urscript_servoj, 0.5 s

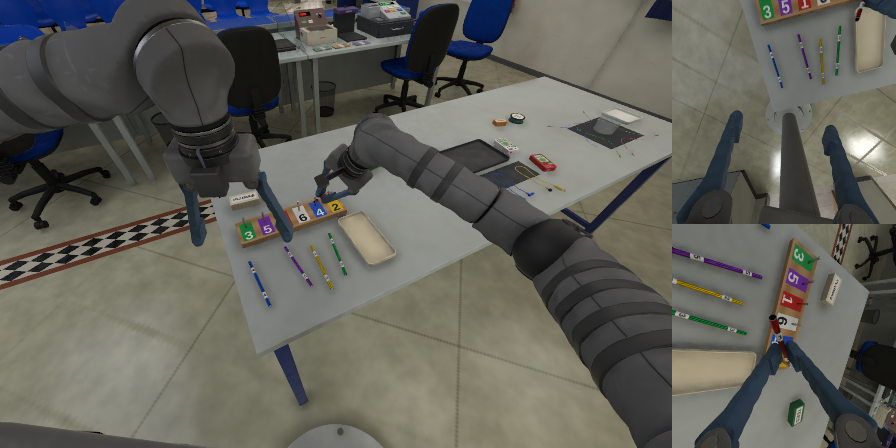R joints 68 12 -67 79 87 -83 -66, 646 93 142, 29 46 -84, 43 72 54, 7. L joints 102 50 -81 129 -115 123 -133, 373 183 291, 0 0 -100, 16 -99 0, 124. Camera 99 8 626, 68 7 -73, 10 -100 0
servoj([1.1902, 0.2079, -1.1651, 1.3728, 1.5253, -1.4457, -1.1474]) # right
rq_move(241) # right
servoj([1.7848, 0.8711, -1.4073, 2.2464, -2.0035, 2.1542, -2.3216]) # left
rq_move(0) # left

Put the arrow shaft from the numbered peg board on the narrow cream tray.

servoj([1.1518, 0.3874, -1.2451, 1.5911, 1.3941, -1.4597, -1.7634]) # right
rq_move(255) # right
